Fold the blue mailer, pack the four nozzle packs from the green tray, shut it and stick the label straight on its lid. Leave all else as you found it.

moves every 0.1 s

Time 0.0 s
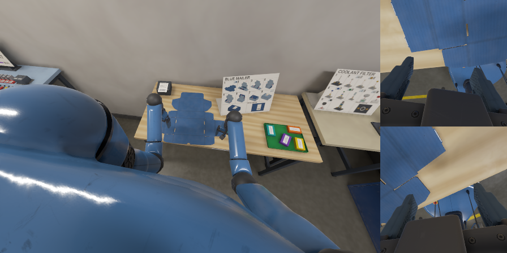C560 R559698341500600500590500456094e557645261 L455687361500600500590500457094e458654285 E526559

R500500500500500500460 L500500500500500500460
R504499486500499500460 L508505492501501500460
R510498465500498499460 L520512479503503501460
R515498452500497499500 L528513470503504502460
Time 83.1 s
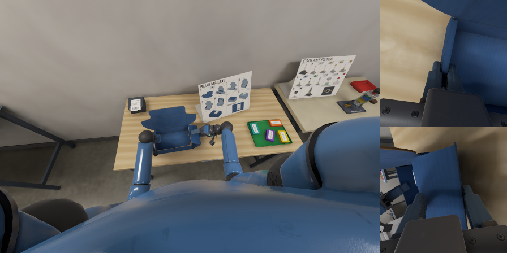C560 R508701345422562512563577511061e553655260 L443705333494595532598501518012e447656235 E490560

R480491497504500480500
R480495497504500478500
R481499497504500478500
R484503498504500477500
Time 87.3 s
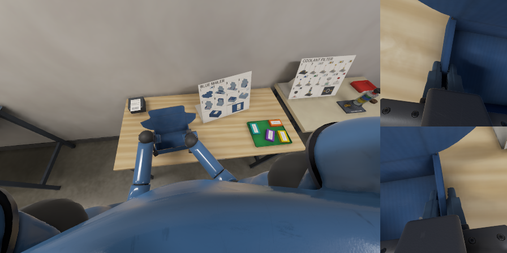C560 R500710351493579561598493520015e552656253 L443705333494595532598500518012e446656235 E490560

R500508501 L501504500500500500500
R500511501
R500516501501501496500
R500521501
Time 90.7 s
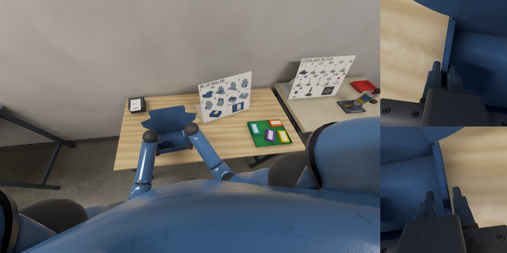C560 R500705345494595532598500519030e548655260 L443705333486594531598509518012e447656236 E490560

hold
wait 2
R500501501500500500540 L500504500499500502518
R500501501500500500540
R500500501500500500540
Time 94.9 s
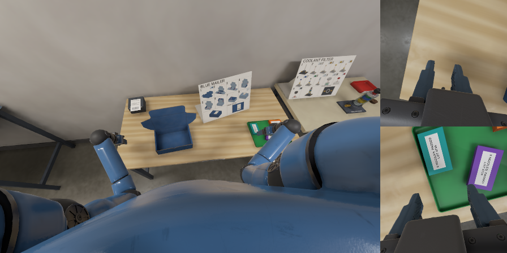C560 R626695342500595531600500499074e570652269 L394694325494596528598500520030e440655243 E490560

R500499500 L501499499
L500498498
hold
hold
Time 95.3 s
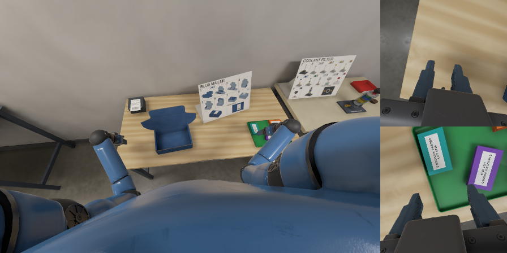C560 R626694342500595531600500499074e570652269 L394693325494596528598500520030e440655243 E490560

hold
B500497503
B501488516
L501500500 B503477531
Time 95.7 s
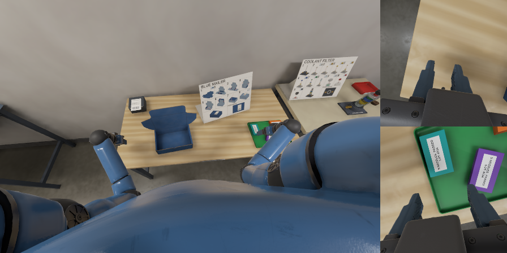C560 R627694343500595531600500499074e571652270 L394693325494596528598500520030e441655243 E490560

R502502501 B504472537
B503476530
L502499501 B501488515
hold
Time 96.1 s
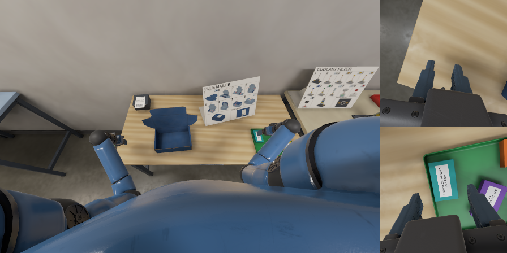C561 R624696342499595530600501499074e567652268 L392693324493596528598501520030e437655242 E490560

hold
hold
hold
hold
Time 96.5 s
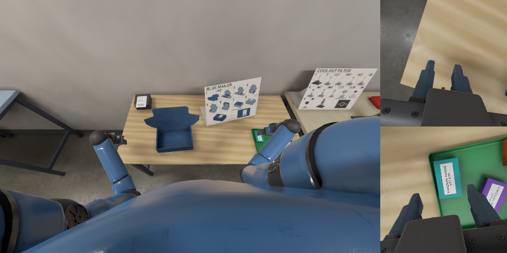C560 R627694343500595531600500499074e572652270 L395694325495596528598500520030e442655244 E490560

hold
hold
hold
hold
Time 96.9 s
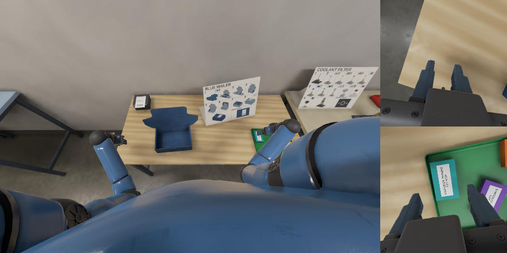C561 R625695342500595531600500499074e569652269 L393693325494596528598501520030e439655243 E490560

hold
R500505500e500505500 L500505500e500505500
R502514500e500513500 L502513500e500513500
R501520500e500519500 L501518500e500519500
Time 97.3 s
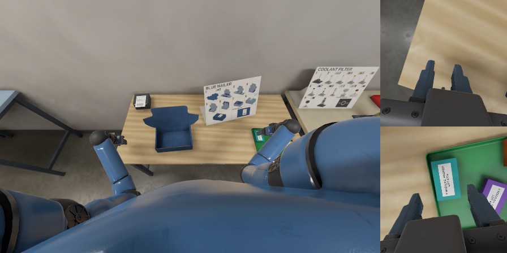C560 R626695343500595531600500499074e570653269 L394694325494596528598500520030e440656243 E490560

R500518500e500520500 L500518500e500520500
R499513500e500515500 L499513500e500515501
hold
hold
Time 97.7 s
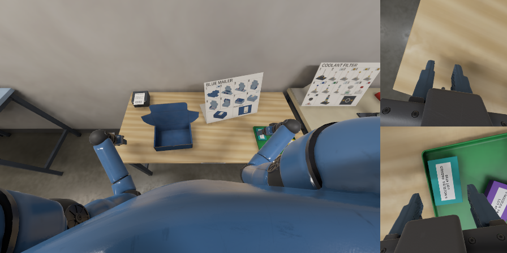C561 R626694342500595531600500499074e570652269 L394693325494596528598500520030e440655243 E490560

hold
hold
hold
R502511507500501500500
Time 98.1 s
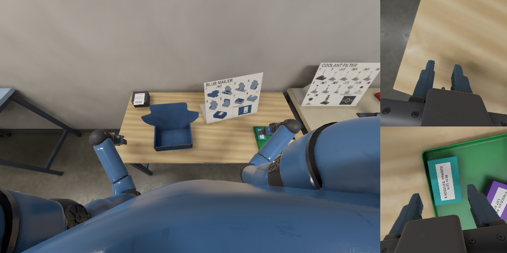C560 R626695342500595531600500499074e570652269 L394693325494596528598500520030e440655243 E490560

R504522513500502500500
R503523511500502500500
R501518507
R500510503
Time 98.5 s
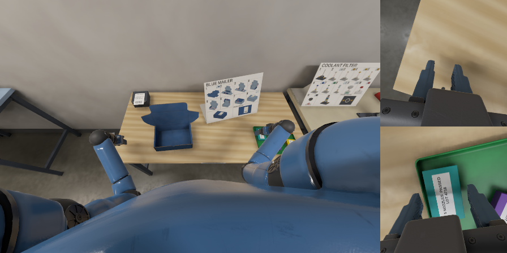C561 R627704347500595530600501497074e571651271 L394693325494596528598500520030e440655243 E490560

L500500500
hold
hold
hold
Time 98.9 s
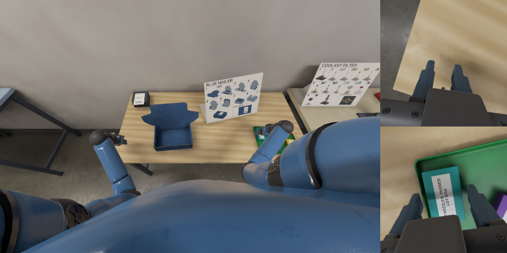C560 R627705347501595531600500497074e571651272 L394693325494596528598500520030e440655243 E490560

hold
R501500500
hold
R501499500
hold
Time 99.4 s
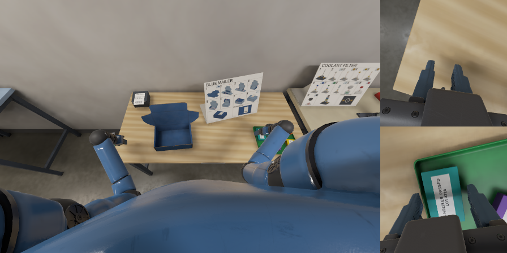C560 R627705347501595531600500497075e572651272 L394693325494596528598500520030e440655243 E490560

hold
hold
R500500500500500500460
R500500500500500500460
R500500500500500500460
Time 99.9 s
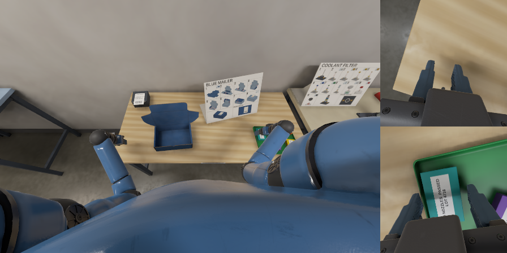C560 R627705347501595531600500497074e572651272 L394693325494596528598500520030e440655243 E490560

hold
R500500500500500500460
R500500500500500500490
R499487500500500500490
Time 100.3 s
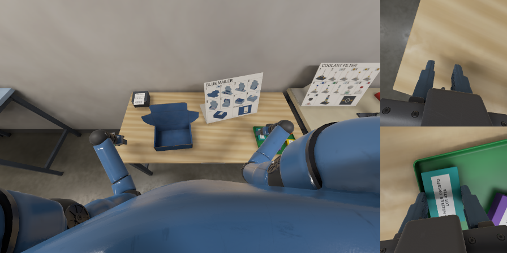C560 R627705347501595531600500497056e572651272 L394693325494596528598500520030e440655243 E490560

R498465500500500500490
R488455500
R470462498501499500500
R456474496
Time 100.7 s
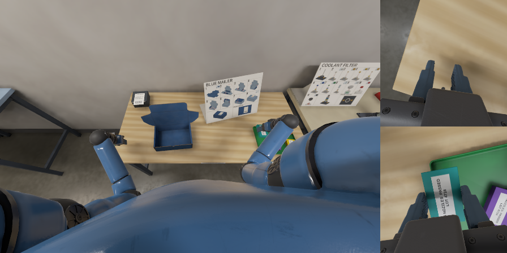C561 R623691347501595531600500497056e569652270 L394693325494596528598500520030e439655243 E490560

R449484496500498500500
R447490496
R446494496
R446495497500499501500
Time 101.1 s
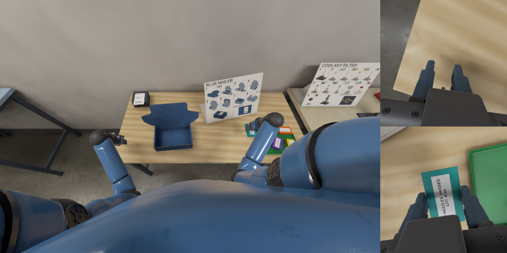C561 R598684345501595531600500499056e559655262 L394693325494596528598500520030e440655243 E490560

R446496497500498501500
R446496496
R446496496501499500500
R446496496
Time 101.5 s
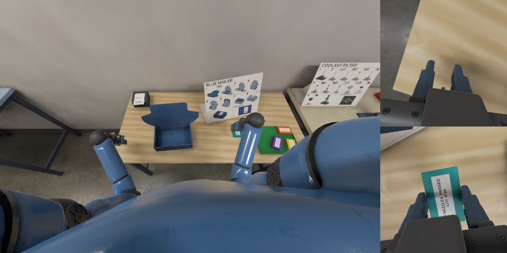C561 R574683344500595531600499501056e553656254 L394693325494596528598500520030e440655243 E490560

R445497496500498501500
R446497496
R446497496
R446497496500499501500
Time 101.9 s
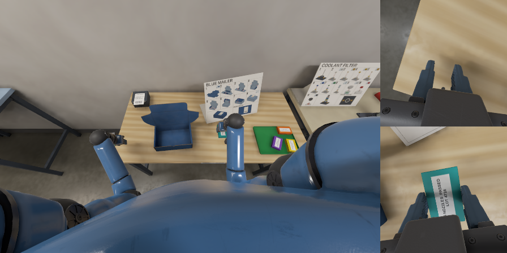C561 R550682342500595531600500502056e553656250 L394693325494596528598500520030e440655243 E490560

R445497496500498501500
R445497496
R446498496500499500500
R446498497500499500500
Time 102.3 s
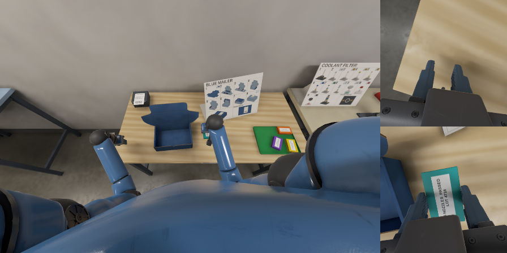C561 R529681340499595531600500504056e552656253 L394693325494596528598500520030e440655243 E490560

R446497497500498501500
R446497496
R446498496
R445499496500499501500
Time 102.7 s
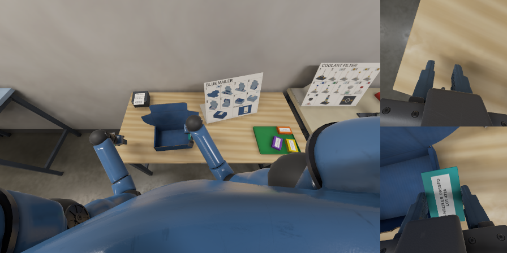C561 R502681338499595531600500505056e546655260 L394693325494596528598500520030e440655243 E490560

R445500496500498500500
R446501497
R446502497500499501500
R448508497500498501500
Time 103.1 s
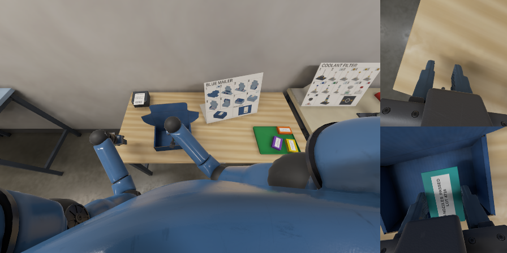C561 R481681337499595531600499507056e535652268 L394693325494596528598500520030e440655243 E490560

R451517498
R463528500
R481539503
R495540504501499501500
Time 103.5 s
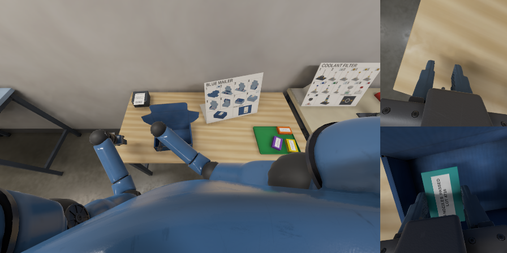C560 R463694337498595530600499508056e527650271 L394693325494596528598500520030e440655243 E490560

R500533503
R501521501
R501509500
hold
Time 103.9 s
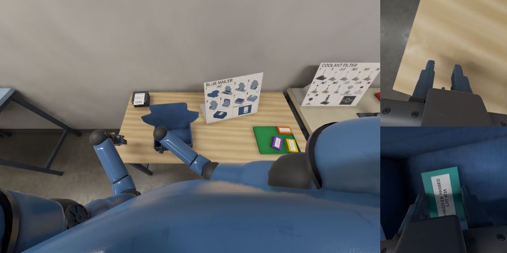C561 R462705338497595531600500509056e528650271 L394693325494596528598500520030e440655243 E490560

hold
R500500500500500500518
hold
hold
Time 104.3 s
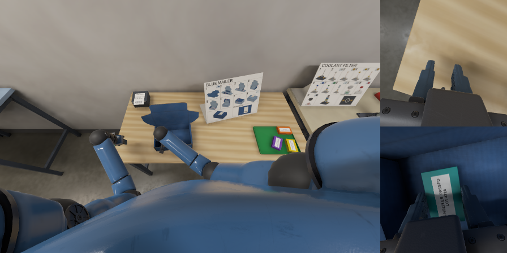C560 R462705338497595531600500509056e528650271 L394693325494596528598500520030e440655243 E490560

hold
hold
hold
R500488499
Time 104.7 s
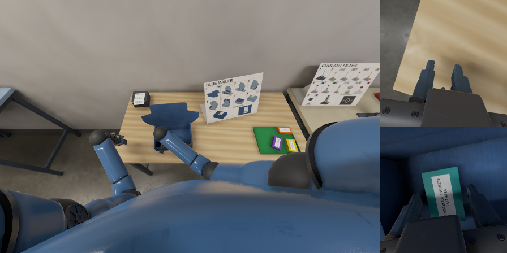C560 R462705338497595531600500509074e528650271 L394693325494596528598500520030e440655243 E490560

R501466497
R507453495500501500500
R518455494500503500500
R531467495500505499500
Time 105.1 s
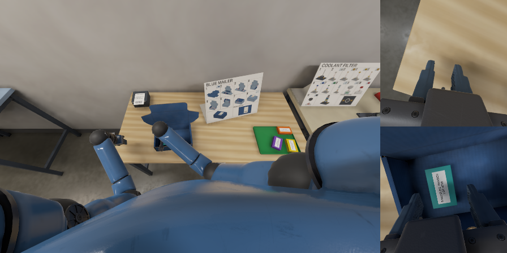C560 R466687336497595531600501507074e529651270 L394693325494596528598500520030e440655243 E490560

R544481497499506499500
R553493497499506500500
R555499497500506500500
R555501497500505499500
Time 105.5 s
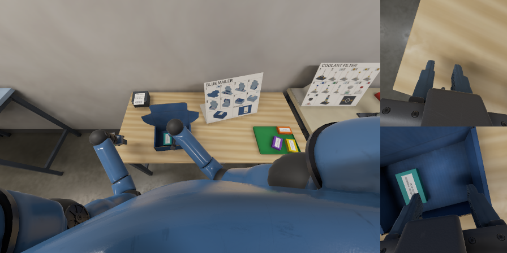C561 R484682335499595531600501500074e541654264 L394693325494596528598500520030e440655243 E490560

R555503497500505499500
R554504497500506499500
R554504497500506499500
R554504498500505499500
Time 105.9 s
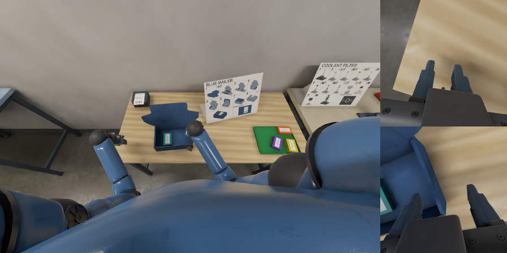C560 R511684333502595531600501491074e552656253 L394693325494596528598500520030e440655243 E490560

R554504498500505500500
R554504497500505500500
R555504497500505499500
R554504497500505499500
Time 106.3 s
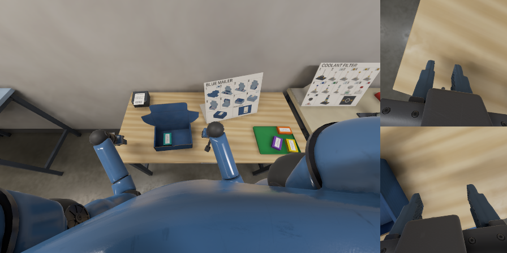C560 R535685332504595530599501484074e556655242 L394693325494596528598500520030e440655243 E490560

R554505498501506499500
R555505497500506499500
R554504497500505499500
R554504497500505499500
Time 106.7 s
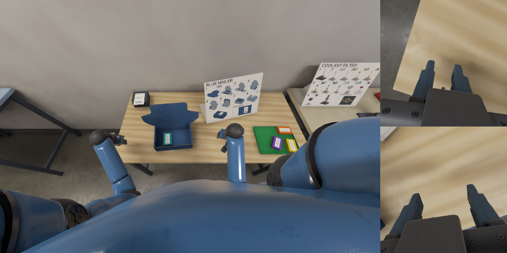C560 R559687331507595530597501476074e552654237 L394693325494596528598500520030e440655243 E490560

R555505498500505499500
R555505498500505499500
R554505497500506499500
R554504497500506499500
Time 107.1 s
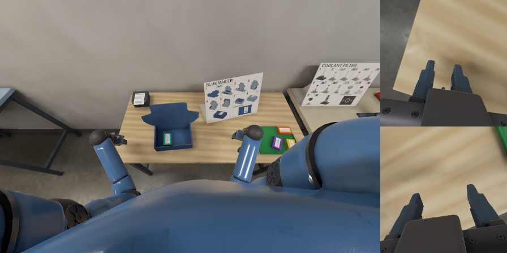C560 R583689330509595530595501468074e548655242 L394693325494596528598500520030e440655243 E490560

R555504498500505499500
R555504498500505499500
R555504497500505499500
R555505497500506499500
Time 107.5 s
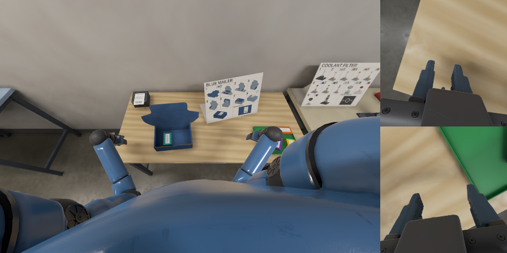C560 R607691329511595529592501462074e552656251 L394693325494596528598500520030e440655243 E490560

R555505498499506500500
R555504498499505500500
R555504497500505499500
R554504497500505499500
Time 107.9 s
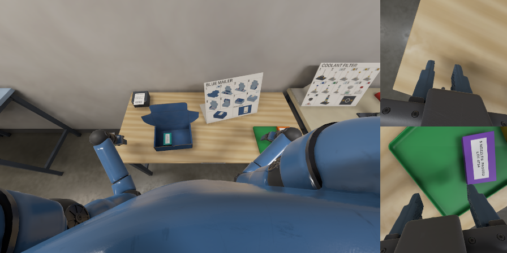C561 R631693328513595528589501454074e564654261 L394693325494596528598500520030e440655243 E490560

R554504497500505499500
R542503498500505499500
R520501499
hold
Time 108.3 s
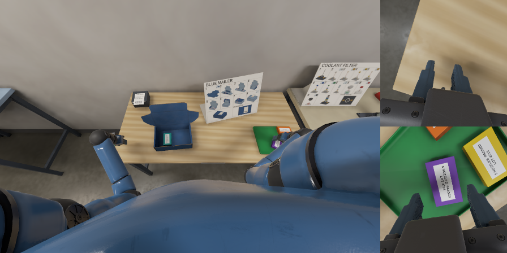C560 R648695327515595527586500449074e574652267 L394693325494596528598500520030e439655243 E490560

R500499499
hold
hold
R505512506500497500500
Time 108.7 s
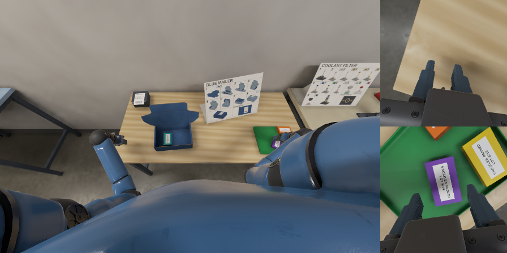C560 R648694327516595527586500449074e574652267 L394693325494596528598500520030e440655243 E490560

R508523511500495500500
R507523510
R504518506500499500500
R501510502
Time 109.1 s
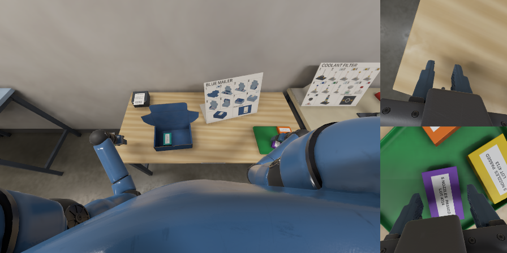C561 R651704331514595527588500453074e577651269 L394693325494596528598500520030e440655243 E490560

hold
hold
hold
R500500500500500500460
R500500500500500500460
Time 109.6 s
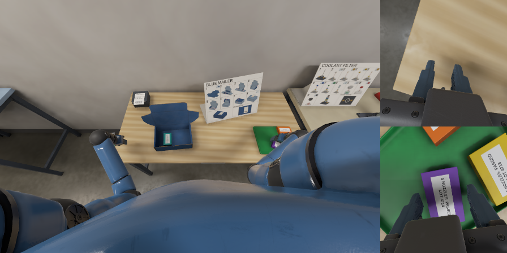C560 R651705331514595527588500453074e577651269 L394693325494596528598500520030e440655243 E490560

R500500500500500500460
R500499500
R500499500500500500460
R500499500500500500490
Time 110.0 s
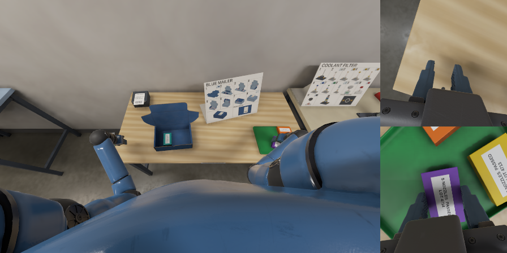C560 R651705331514595527588500453056e577651269 L394693325494596528598500520030e440655243 E490560

R500495500500500500490
R499476500500500500490
R494457501500499500500
R478457501500497500500
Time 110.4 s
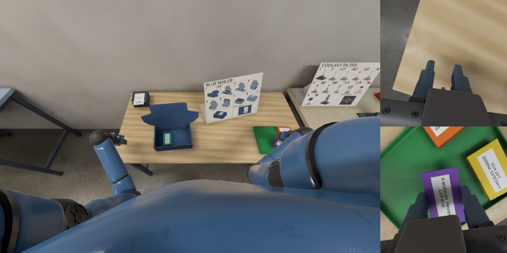C561 R650698331514595527588500453056e576651269 L394693325494596528598500520030e439655243 E490560

R461467501500495500500
R451479501500494500500
R447488502500494500500
R445493503501494501500
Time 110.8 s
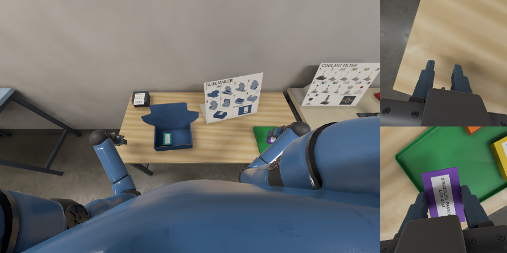C560 R630685332513595528592499461056e566654264 L394693325494596528598500520030e440655243 E490560

R445495503501495501500
R445496502500495500500
R445497502500495500500
R445497502500495501500
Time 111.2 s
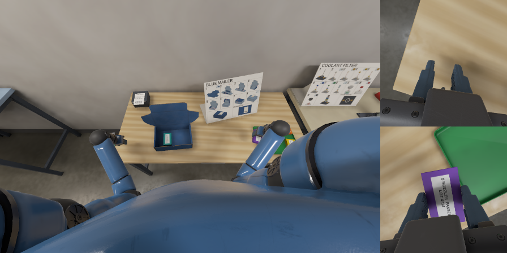C561 R606684333511595529595499468056e555655255 L394693325494596528598500520030e440655243 E490560

R444496502500495501500
R445496502501495500500
R445497502501494501500
R445497502500494501500
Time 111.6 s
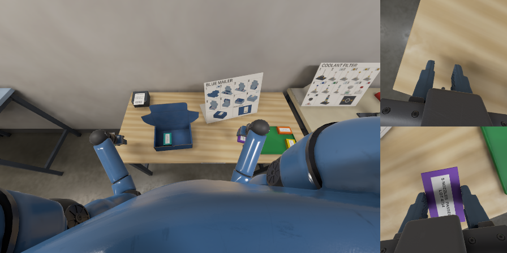C561 R582682334508595530597499475056e550655246 L394693325494596528598500520030e440655243 E490560

R444497502500495501500
R445497502500495501500
R445497501500495501500
R445497502500495501500
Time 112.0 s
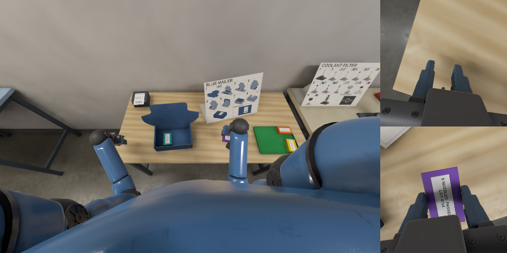C561 R557681335506595530598500483056e552655243 L394693325494596528598500520030e440655243 E490560

R444497502500495500500
R444496502501495500500
R445497502501494501500
R445497502500494501500
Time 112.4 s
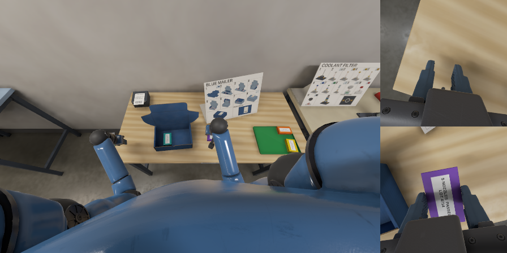C561 R533680336504595531600499490056e554655247 L394693325494596528598500520030e440655243 E490560

R445497502500495501500
R444498502500495501500
R444499502500495501500
R444501502500494501500
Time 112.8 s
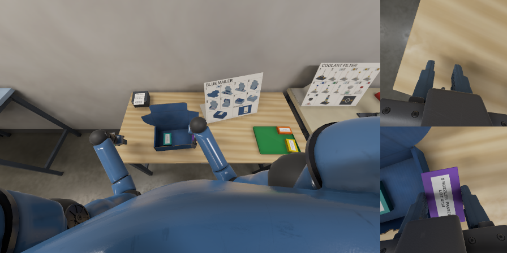C561 R509680337501595531600500498056e549655257 L394693325494596528598500520030e440655243 E490560

R446505503500494501500
R449514503500494500500
R456524503499493500500
R473536505
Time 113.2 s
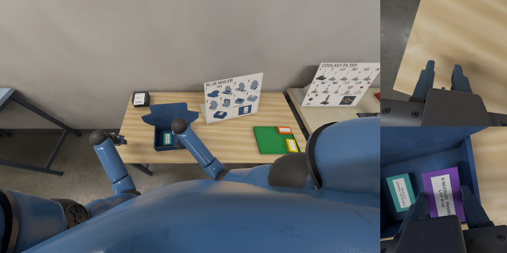C561 R487687338499595531600499507056e541654265 L394693325494596528598500520030e440655243 E490560

R489543505500498501500
R497538503
R500528501
R501515500
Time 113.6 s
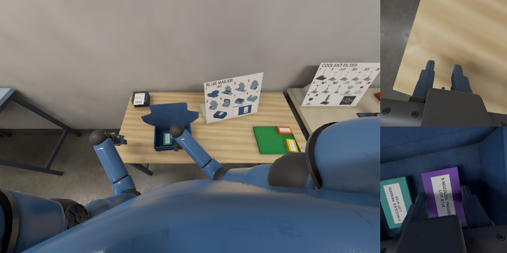C561 R484703340497595530600500509056e540654264 L394693325494596528598500520030e440655243 E490560

R500505499
hold
hold
R501499500500500500518
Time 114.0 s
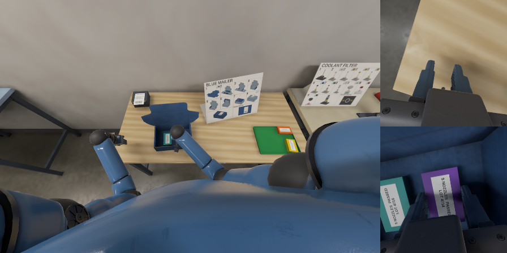C561 R484705340497595531600500509056e541654264 L394693325494596528598500520030e440655243 E490560

hold
hold
hold
hold
